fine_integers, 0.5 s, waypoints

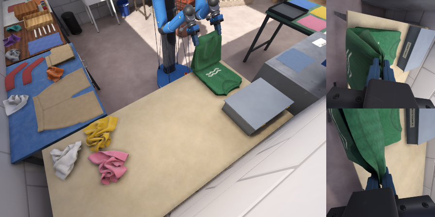R 486 -127 1083, 57 0 -82, 82 1 57, 10. L 484 98 1083, 57 0 -82, 82 0 57, 10. Base. Camera 1228 -830 1792, -47 23 -85, 52 85 -6
48583,-12678,108300,18684,18870,5861,1025,48350,9838,108263,18701,18792,5890,970,0,0,0

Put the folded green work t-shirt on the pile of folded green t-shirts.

67793,-12545,105967,19506,19712,4780,558,67647,10020,105883,19492,19638,4692,569,16,-1,0
